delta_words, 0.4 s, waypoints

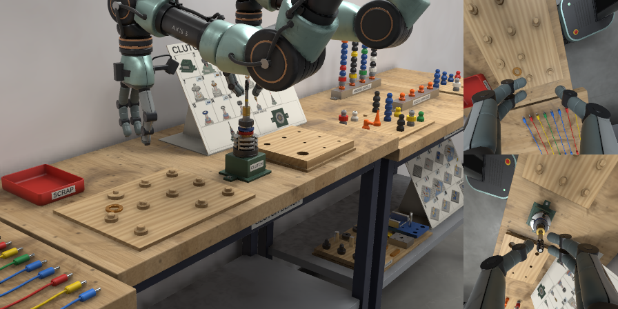R 40 363 1508, 0 100 0, -97 0 24, 21, tips 0 -20 145, 12 18 147, -12 18 147. L -168 372 1197, 0 100 0, 50 -1 -87, 45, tips 0 32 146, 12 -30 146, -12 -30 146. Base. Camera 567, 0 33 94, 100 -1 0

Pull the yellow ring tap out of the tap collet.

R near 1 close 17t500509500i500492500m500490500 L near 1 cw 19 open 1t500500500i500500500m500500500 B500500500
